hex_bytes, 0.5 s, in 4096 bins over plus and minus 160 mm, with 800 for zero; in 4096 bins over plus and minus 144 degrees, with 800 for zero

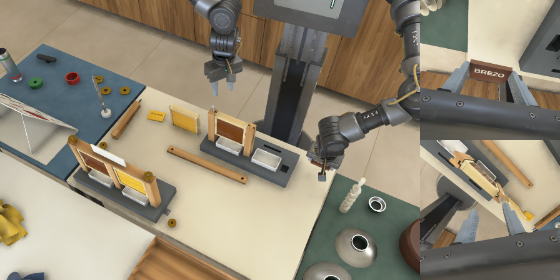R 33 882 828, 0 100 0, -89 0 -45, 44. L 385 1115 689, 15 94 29, -87 -1 49, 69. Base. Camera 1210, -1 82 58, 100 1 0

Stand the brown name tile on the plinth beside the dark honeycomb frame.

7EE8068028018008089A580280D7FF8008008006D629587A76E
